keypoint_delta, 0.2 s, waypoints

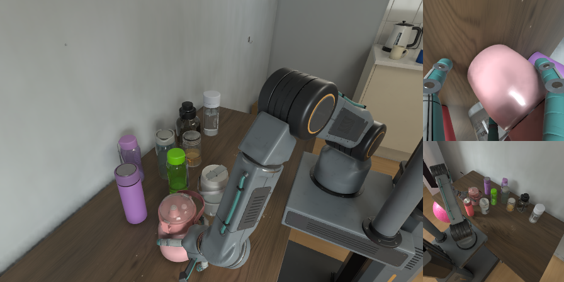R -57 659 427, -38 77 52, -46 -64 61, 142, tips 0 -79 147, 70 39 147, -70 40 148. Camera 1477, 1 57 82, 100 -2 0

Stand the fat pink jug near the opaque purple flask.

R514497480499500501500500501t500499499i500501499m500500500
